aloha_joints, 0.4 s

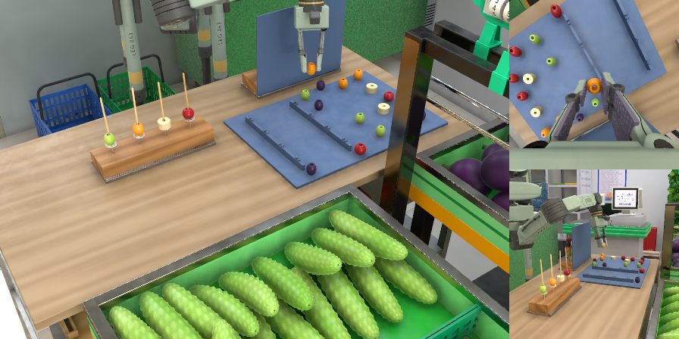R joints 17 116 -73 114 -75 100 114, 567 284 158, 29 -6 -95, -23 -97 -1, 24. Torso joints 588. Base. Camera 1928 -240 934, -76 21 -61, 27 96 -1
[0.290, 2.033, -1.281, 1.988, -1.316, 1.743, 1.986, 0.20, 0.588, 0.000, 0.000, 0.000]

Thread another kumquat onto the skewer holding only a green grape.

[0.645, 1.966, -1.058, 2.113, -1.258, 1.842, 1.803, 0.17, 0.588, 0.000, 0.000, 0.000]
